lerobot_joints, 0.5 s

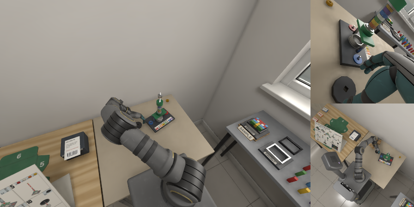R joints -41 62 -35 77 1 73 130, 493 40 51, 1 -4 -100, -42 -91 3, 65, tips 12 1 105, 18 78 106, 4 78 105. Torso joints 578. Base. Camera 12 128 749, 62 -27 -74, -40 -92 0
{"j1.pos": -40.5, "j2.pos": 61.9, "j3.pos": -35.3, "j4.pos": 76.6, "j5.pos": 1.1, "j6.pos": 72.9, "j7.pos": 129.9, "grip.pos": 80, "thumb_x.pos": 12.2, "thumb_y.pos": 0.5, "thumb_z.pos": 104.7, "index_x.pos": 17.7, "index_y.pos": 77.9, "index_z.pos": 105.6, "middle_x.pos": 3.7, "middle_y.pos": 77.7, "middle_z.pos": 105.3, "t1.pos": 578.3, "forward.pos": 0.0, "left.pos": 0.0, "turn_left.pos": 0.0}

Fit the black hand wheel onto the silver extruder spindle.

{"j1.pos": -38.9, "j2.pos": 64.3, "j3.pos": -34.9, "j4.pos": 72.9, "j5.pos": 3.1, "j6.pos": 75.9, "j7.pos": 132.5, "grip.pos": 80, "thumb_x.pos": 12.3, "thumb_y.pos": 0.6, "thumb_z.pos": 104.7, "index_x.pos": 18.4, "index_y.pos": 78.4, "index_z.pos": 105.7, "middle_x.pos": 3.7, "middle_y.pos": 77.3, "middle_z.pos": 105.3, "t1.pos": 578.3, "forward.pos": 0.1, "left.pos": -0.1, "turn_left.pos": 0.0}
